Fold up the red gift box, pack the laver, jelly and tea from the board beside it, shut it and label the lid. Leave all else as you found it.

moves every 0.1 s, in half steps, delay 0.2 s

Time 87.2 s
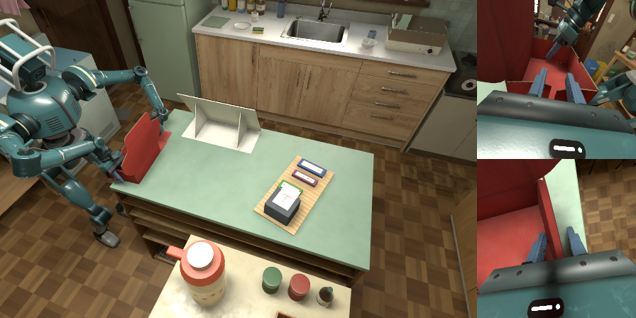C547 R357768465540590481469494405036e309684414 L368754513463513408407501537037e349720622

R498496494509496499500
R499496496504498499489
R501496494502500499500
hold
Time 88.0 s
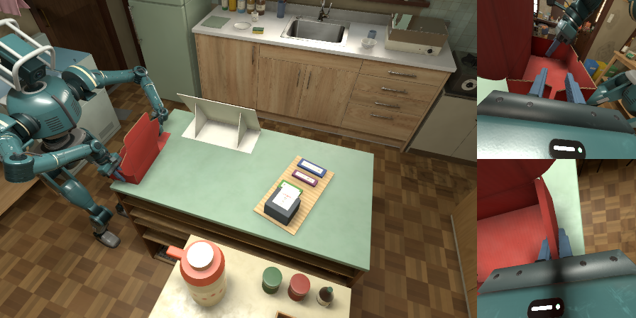C547 R357768464542590488472500404010e305684410 L367754513463513408407501538036e349721622

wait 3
R506498498501500490508
R509500496498500482500
R512502497496500476500
R512502497496500479500
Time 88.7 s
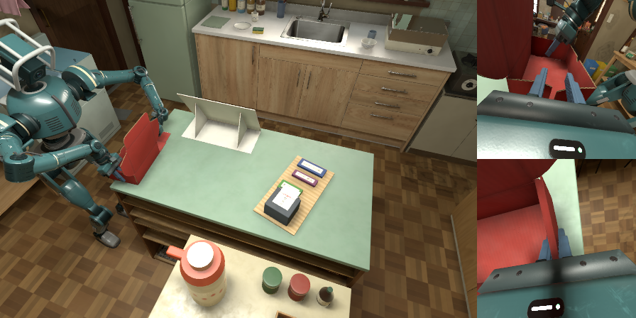C547 R356768463542590487472499404009e305684410 L367754513463513408407500538036e349721622

R509508496497502485508
R508516497
R505524497
R503530498499500498500
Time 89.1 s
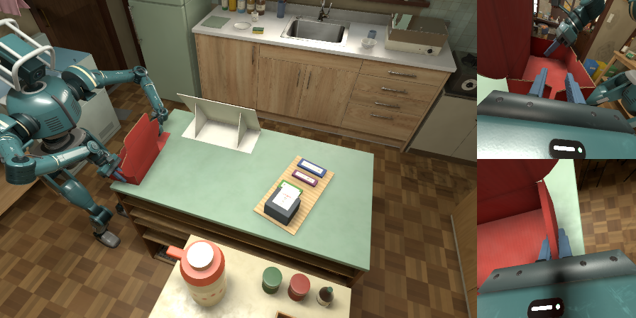C547 R358768463554583485472500404010e305687409 L367754513463513408407500538036e349720622

R503532498
hold
hold
hold
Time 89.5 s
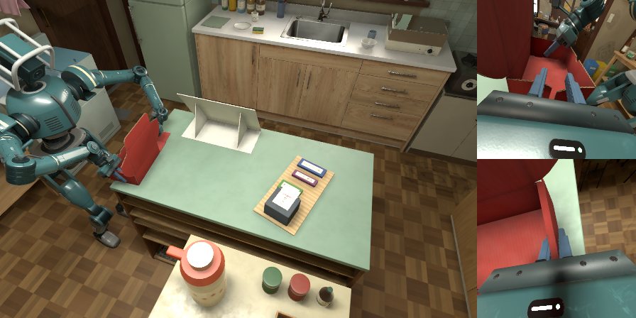C547 R358769463554583485473500404010e305687409 L367754513463513408407500537036e349720622

hold
R505532497
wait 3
R506530498 L501514502
R506524498 L501506502
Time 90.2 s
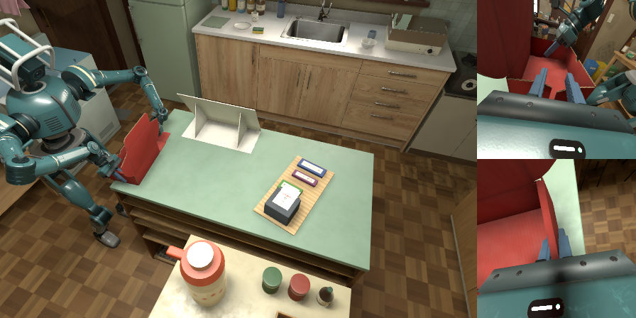C547 R358769463554583485473501404010e305687409 L367754513463513408407500537036e349721622

R505518497 L501494502
R505510497 L501474502503500501500
R506504498 L502458503504500495500
R506502498 L499466513507498481500
L497484524511494469500
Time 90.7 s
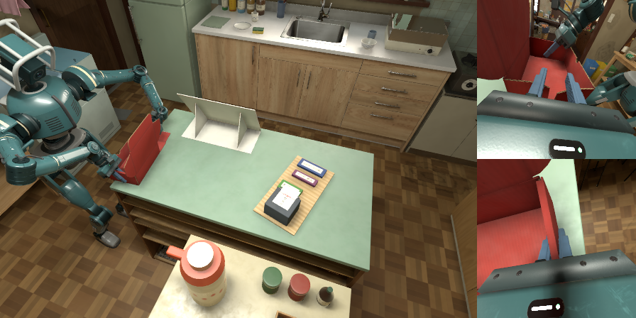C547 R358769463553583485473500404010e305687409 L367752514463514408407499537037e348719623

L495496532513494462500
L494502535513494458495
L493504533513494458500
L493502533515494457496
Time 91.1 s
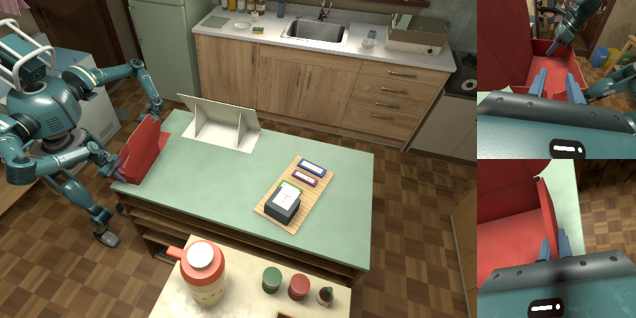C547 R359769463554583485472500404010e305687409 L367747518470527409408516535037e344712629

L493502533516494458500
L494502535516494458500
L493502533513494458500
L493502533513494458496
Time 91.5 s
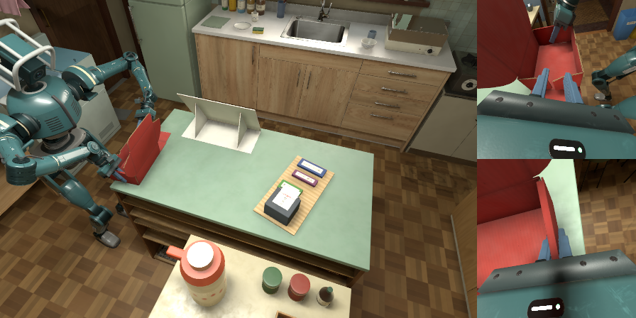C547 R359769463554583485472500404010e305687409 L365747526487544411415541533030e335704637

L494504535514494460500
L494504535516494458497
L495506537516498458500
L498508540516502463500
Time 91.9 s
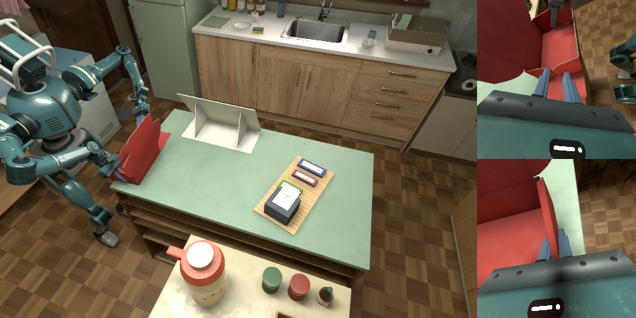C547 R359769463554583485472500404010e305687409 L364747533507554416430563535026e324698642

L500516548518508466500e456482510
L504526557522516471497
L508534567522524476500
L510540573526528481500
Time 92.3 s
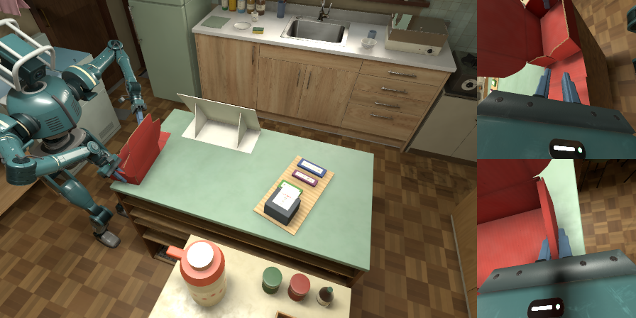C547 R359769463554583485472500404010e305687409 L363749542523560423451575544023e314692645

L511540574527530482500
L511540572527532482500
L511544567525530483500
L510548558522526486500
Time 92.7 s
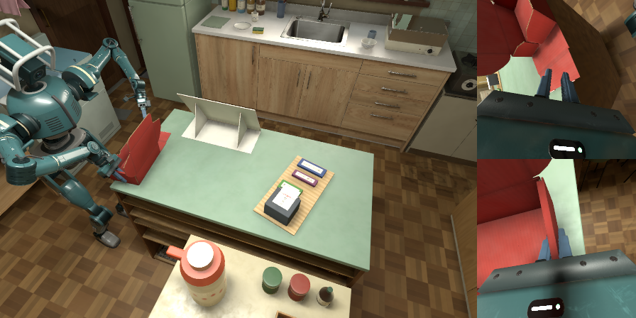C547 R359769463554583485472500404010e305687409 L365757557519570431474572565020e308690647

L506558539517518489500
L502566518510510493500
L501570502505504497500
L501566490
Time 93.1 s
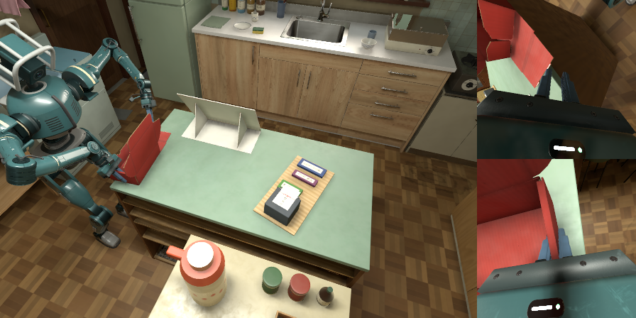C547 R359769463554583485472500404010e305687409 L367768569515578439495562578020e308690647

L499548477
L498526468
L497510471
L497502478
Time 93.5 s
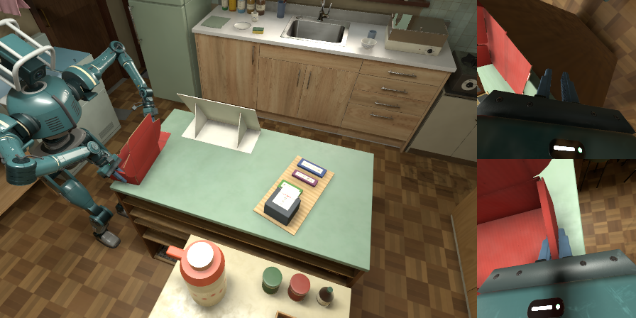C547 R359769463554583485472500404010e305687409 L367781567515579440497561580020e317694645

L499500488
hold
hold
hold
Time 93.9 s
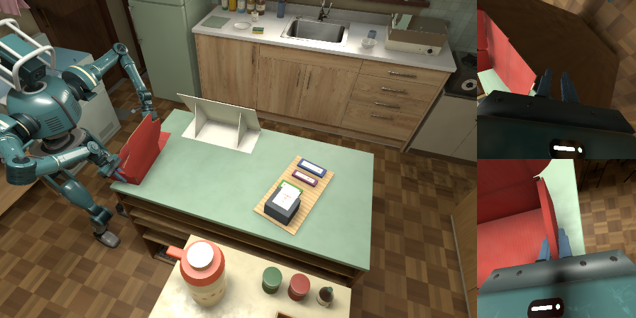C547 R359769463554583485472500404010e305687409 L366782562515579441497560580020e320696644

hold
hold
L498502501
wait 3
L500494500
L499488498
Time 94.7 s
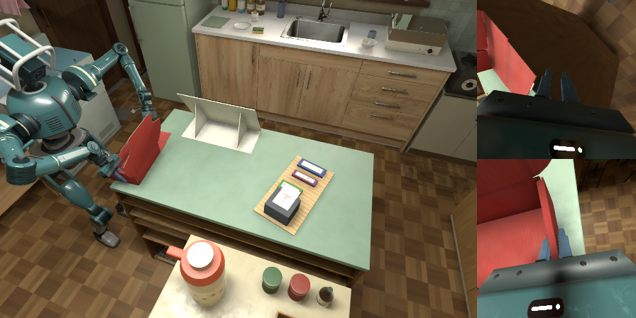C547 R359769463554583485472500404010e305687409 L366782563515579441497560580020e320696644

L501476497
L502468496499502498500
L501462497499504496500
L501462497498506494505
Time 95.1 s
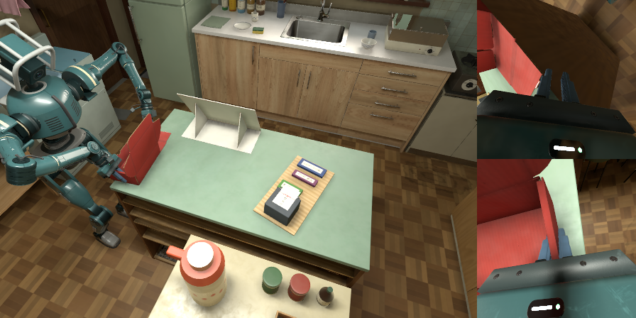C547 R359769463554583485472500404010e305687409 L366779562516579441497561580020e319695644

L501460494497508492500
L502458492496512491508e479500504
L506450484495516489500
L508444473491522487509
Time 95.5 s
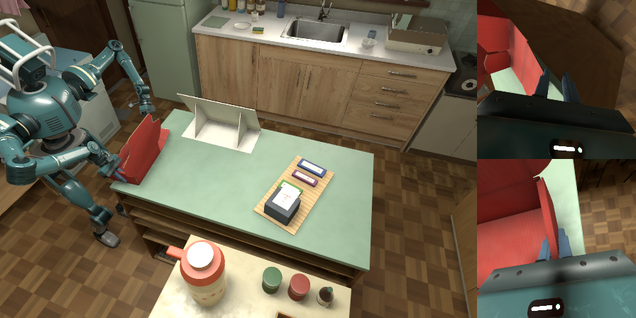C547 R359769463554583485472500404010e305687409 L366770562516577439504561579029e314692645

L513444462491524489500
L520448453492522491510
L521454445494520494500
L521460441497520495510
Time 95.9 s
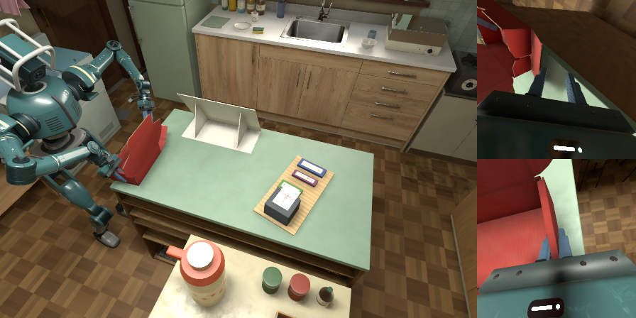C547 R358769462554583484471500404010e305687409 L368758556513573432522564573043e313693646

L523468437498516494500
L522474435500514493509
L517480436498510494500
L514486438498506494504
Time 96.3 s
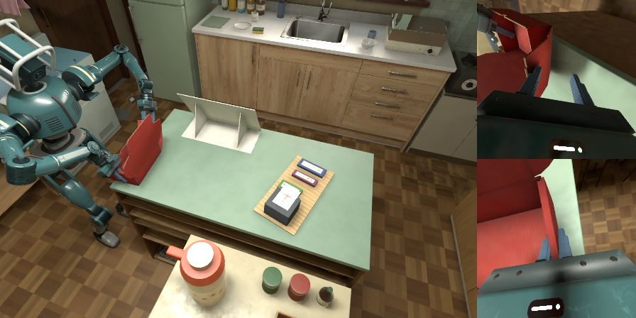C547 R358769462554583484471500404010e305687409 L372750543506571430535565568061e324698642

L509494441497504495500
L504500445495502496500
L497508449492502496500
L492516452491504497496e529508478
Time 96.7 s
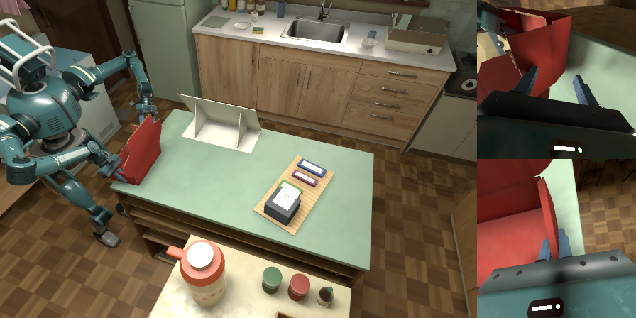C547 R359769462554583484472500404010e305687409 L374747530505569428541564565070e336702636

L493524457497502495500
L494526461506496494493
L494524473518492491500
L497520485527488490497
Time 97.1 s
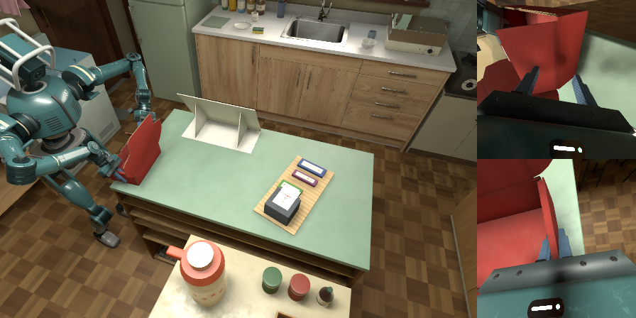C547 R359769462554583484472500404010e305687409 L373750520506566425544565561062e343704631

L500516493531486489500
L502516496533486488500
L504516495533486488500
L503516498533486488496
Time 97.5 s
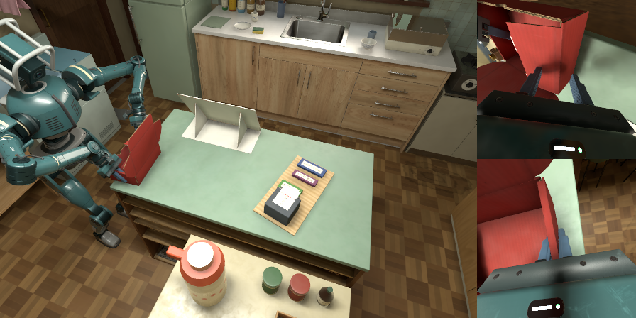C547 R359769462554583484472500404010e305687409 L372754516517578440542549576056e350706625

L503516501533484488500
L505516504531484489497
L507518503531484489500e539496436
L507524503533484488500
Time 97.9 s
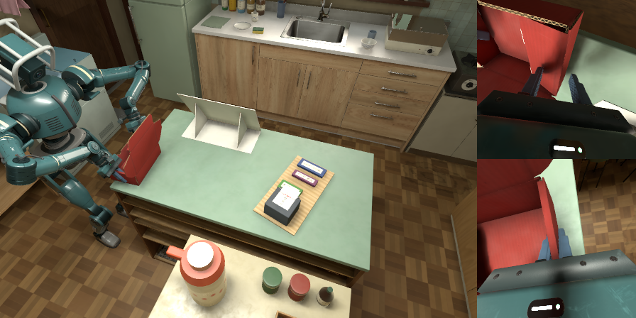C547 R359769462554583484472500404010e305687409 L372757516530587462537526589049e359707613

L505530504531486489500
L505536504528486488497
L506536506523490492500
L507534510518492495494
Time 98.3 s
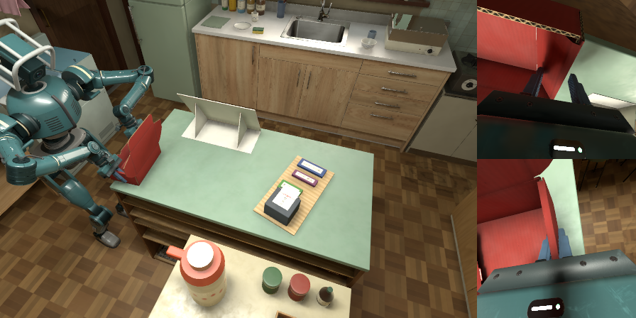C547 R359769462554583484472500404010e305687409 L373761516540590482529506596049e366707599

L505522511508496497500
L503514512500500500486
L504508514495502503500
L508504519495504503480
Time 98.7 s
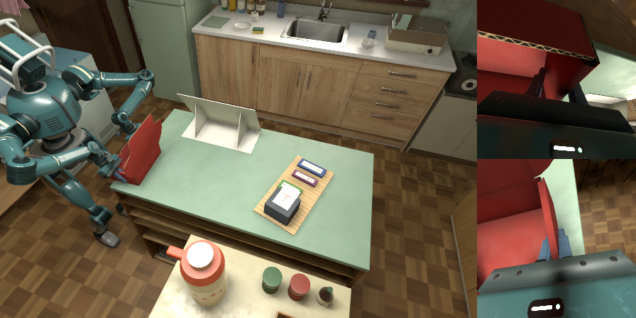C547 R359769463554583485472500404010e305687409 L374767516545589494524495597038e368709592

L508502519497502502500
L507504517501500502490
L506504513504500499493
L506502513506498498492
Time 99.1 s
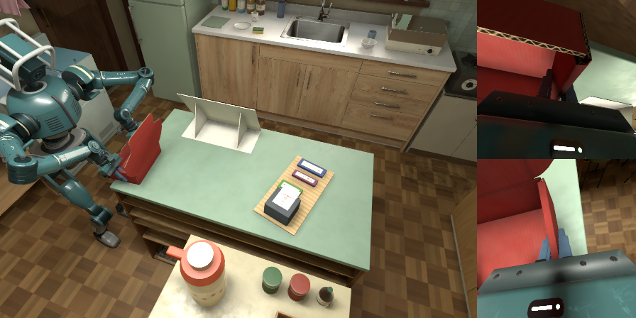C547 R359769464554583485473500404010e306687410 L374766517542590486527502596017e366709598

L506502513507498500485
hold
hold
L503502508503498501500
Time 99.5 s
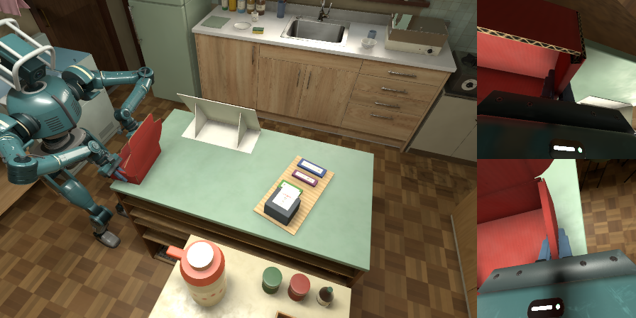C547 R359769464554583485472500404010e306687410 L374766518542590487527501596009e366709598

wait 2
L509504506500498493508
L512504504499498484500
L515506505497498478500
L517508503496498479508
L513512506498498487500
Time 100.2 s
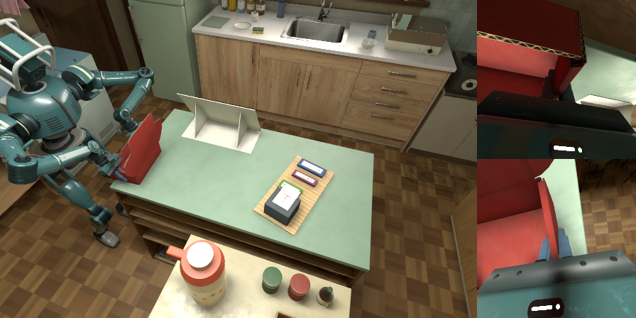C547 R359768464555582484472500404010e306687410 L374766518546587486527501596010e366710598

L510518508
L508524509
L507526510
L507526510
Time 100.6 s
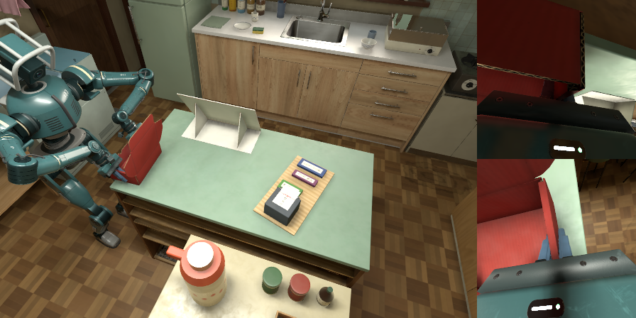C547 R359769463554583484472500404010e306687410 L376767517555582483528502596010e366712598

L507524510504496499500
hold
hold
hold
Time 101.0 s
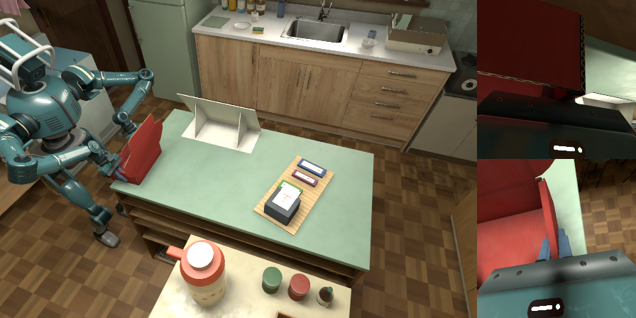C547 R359769463554583484472500404010e306687410 L376768517554582483528502596010e366712598

L508526509
L508530509
L508532509
hold
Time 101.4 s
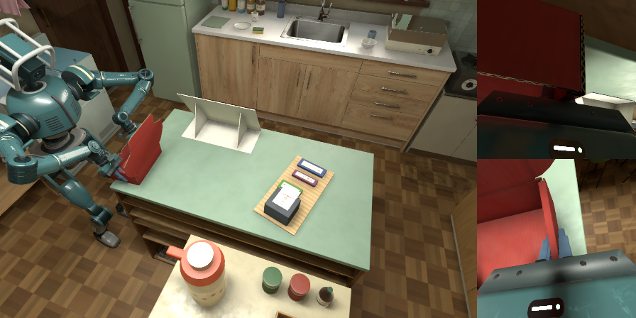C547 R359769463554583484472500404010e306687410 L376768517554582483528501596010e366712598

L508530509
L508528509
L508522509
L508516509
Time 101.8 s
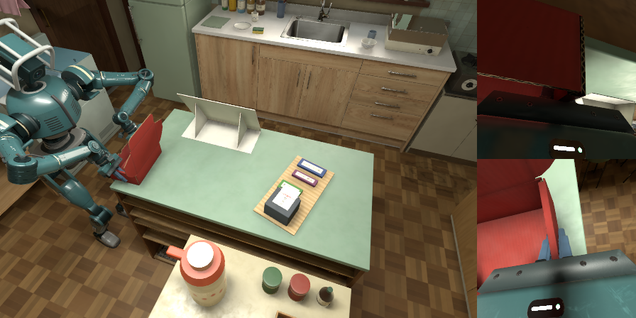C547 R359769463554583484472500404010e306687410 L376769517554583483528501596010e366712598

L508508509
L508502509
hold
hold
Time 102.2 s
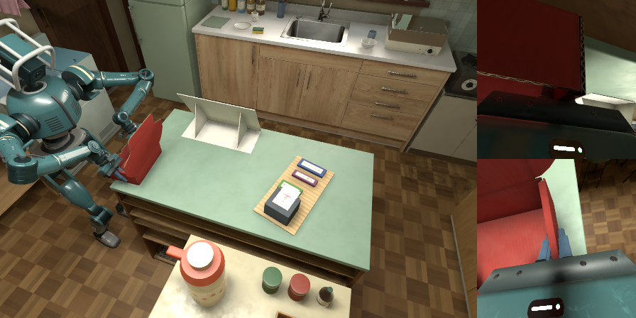C547 R359768463554582484472500404010e306687410 L376768517553583483528501596010e366712598

R498506494500500500490 L510502508502496496490
R498506494500500500520
hold
R498506494502498499500 L508504509
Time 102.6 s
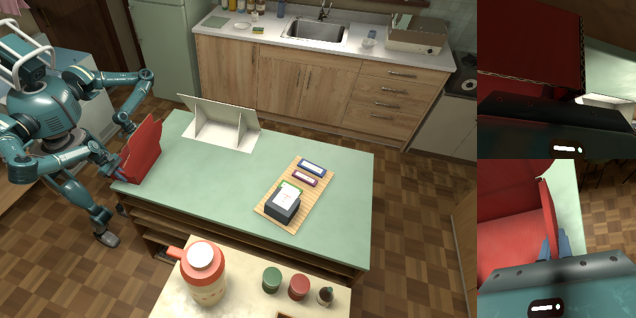C547 R359768463555582484472500404009e306687410 L376768517554583483528501596010e366712598

hold
hold
hold
R499506498
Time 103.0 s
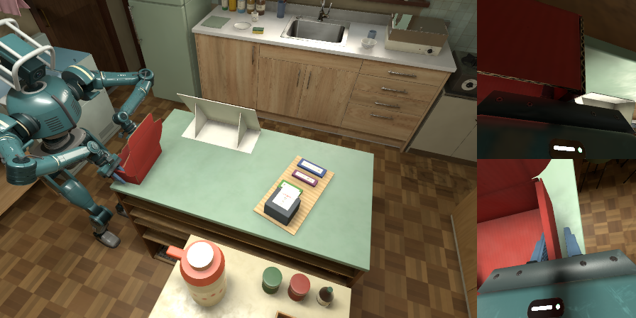C547 R359768463555582485472501404030e305687409 L376768518554582483528501596010e366712599

R493498500
R485486503
R474466508
R466448510e486460497
R462440511500502500500
R461440509501504502500 L504502502
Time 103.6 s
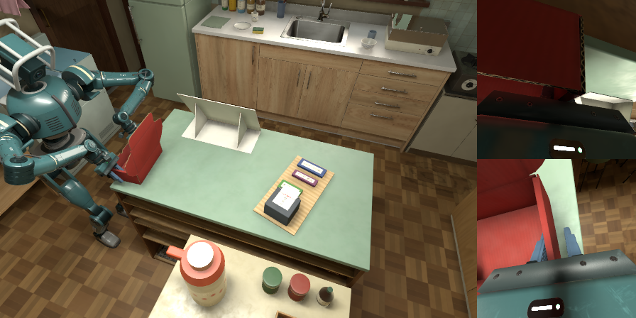C547 R355765463555582485472501404030e304685408 L376768518554583485527501596009e366712599

R464450500507510503500 L504498502
R470460491515518505500 L504490502
R477470479523528506500 L503474501
R483480471528536506500 L500462500
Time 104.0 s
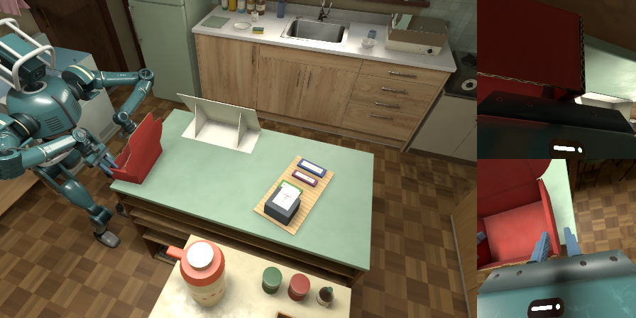C547 R347752465554583484469503405030e299676407 L377768518555582485526501596009e366712599

R488486467529540507500 L499456498
R488488467530540509500 L501452497
R487488466532540508500 L502454499
R487488466532540508500 L500458500
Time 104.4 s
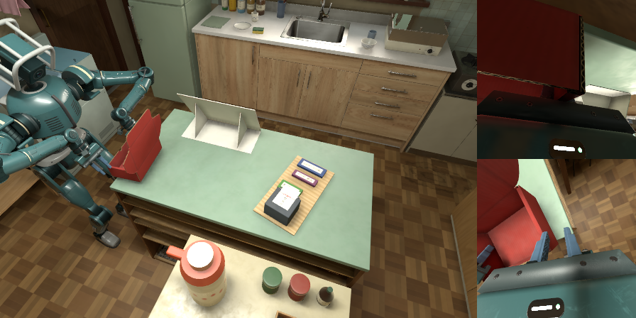C547 R343747459547588489446518418030e288677399 L377761518555582485526499596009e366708599

R489488464532540508500 L500468500
R489488464532540508500 L500482500
R489488464532540508500 L500492500
R489488464532540508500
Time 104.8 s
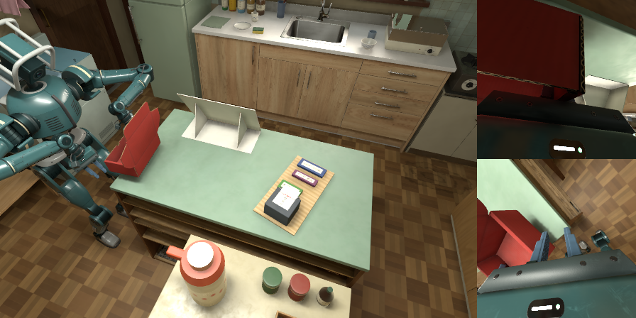C547 R340744451539592497423531444030e275680392 L377752518555582485526500596009e367704599

R487488463532540508500
R489486464530540509500
R489486464530540509500
R489488464532540508500
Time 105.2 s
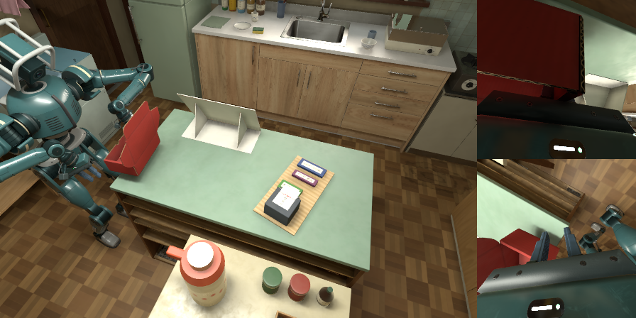C547 R337742443535593509409536478030e261685388 L377751518555582485527500596009e367704599

R489488464532540508500
R487488463532540508500
R487488463532540508500
R487488463532540508500
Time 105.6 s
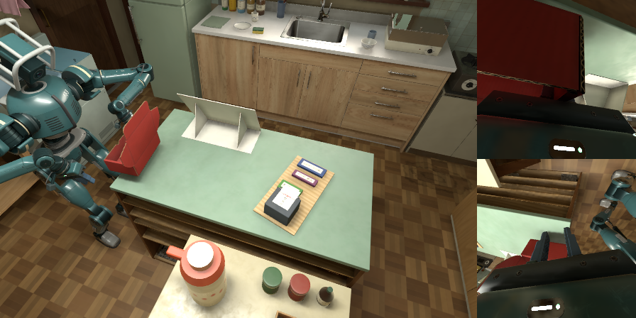C547 R334739435534592520406531514030e250689387 L377751518555582485526500596009e367704599

R489486464532540508500
R489486464530540509500
R487488466530540509500
R488490467527536508500
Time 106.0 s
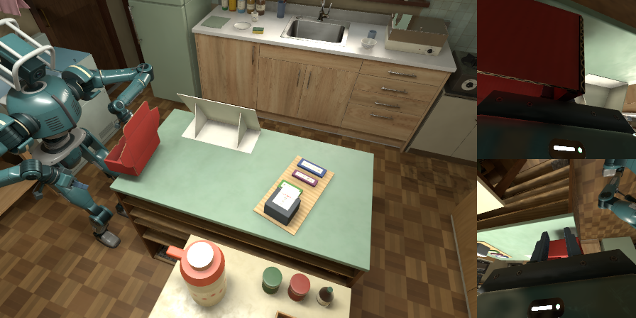C547 R331736427536588532414518548030e239693388 L377751518555582485526499596009e367704599

R492492474520526506500
R496494486514516503500
R498498494
hold
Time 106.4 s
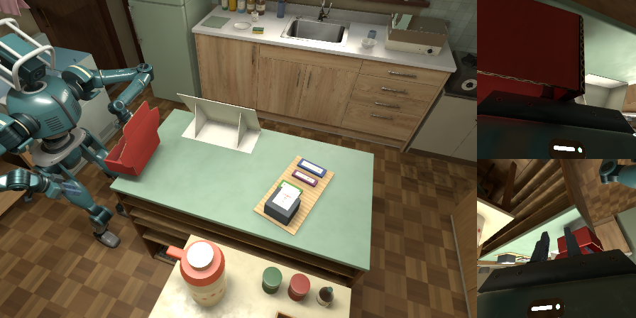C547 R328734420541583539429502570030e232696389 L377751518555582485526499596009e367704599

R500500500500500500500
hold
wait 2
B499502499
B498504497
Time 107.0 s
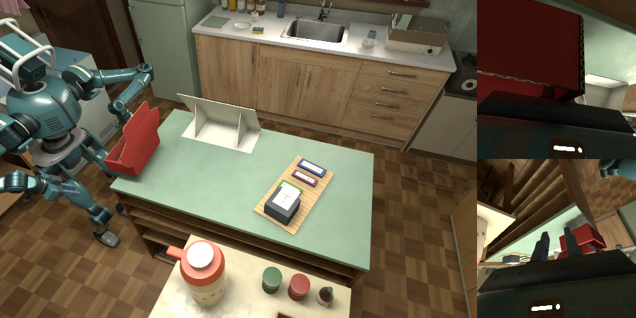C547 R328733420542582540431500573030e231696390 L377751518555582485526499596009e367704599

L500500500 B497505496
B497506495
B496507494
L500500500498500501500 B495509493
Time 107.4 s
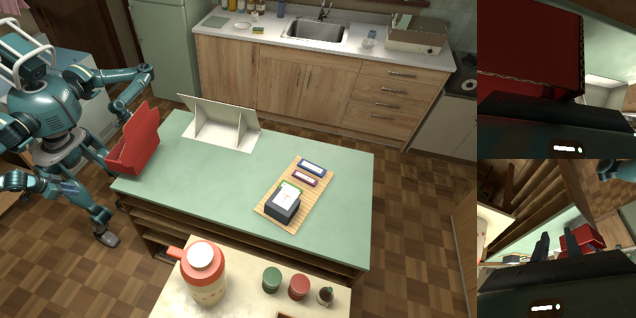C547 R327733421542582539432500573030e230696391 L377751519555582485527499596009e367704600

B494511492
B493512491
B492513490
B492514489
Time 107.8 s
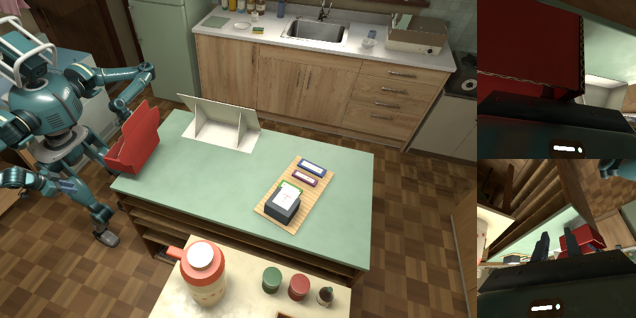C547 R324733424543582538434500575030e226696396 L376751521555582483529500596009e368704602

B492516488
B491517487
B489518486
B489519485
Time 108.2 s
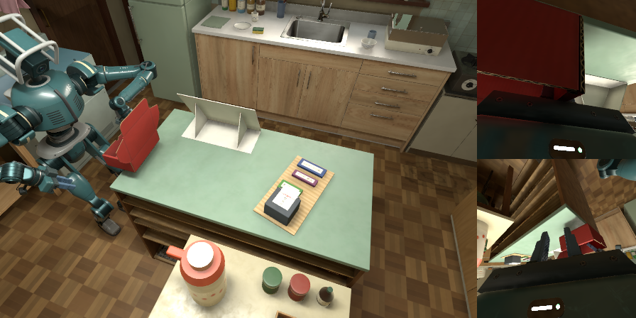C547 R320733429544582537436500577030e222696404 L375751525554582481533500595009e370704605

B488521484
B488522483
B487523482
B486525481
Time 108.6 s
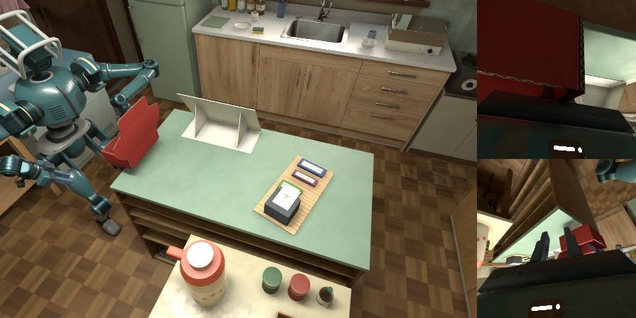C547 R314733436546582535440500580030e215696416 L374751529553582479537500593009e372704610

B486526480
B486526480
B485527479
B484529478
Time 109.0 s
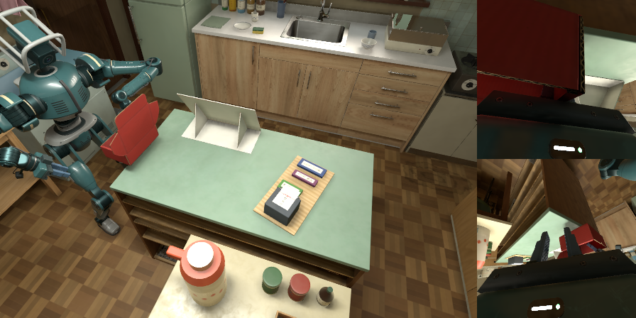C547 R308733446548582532445500583030e208696431 L373751535552582476542500591009e376704616

B483530477
B483531477
B483532476
B482533474
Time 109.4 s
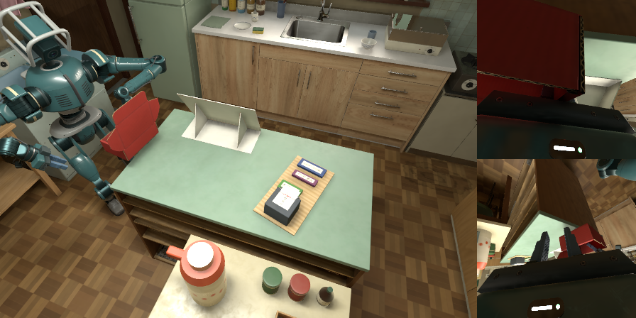C547 R301733457550582529450500587030e200696449 L372751542550582472548500588009e380704622

B481534474
B481534474
B481535473
B481536472
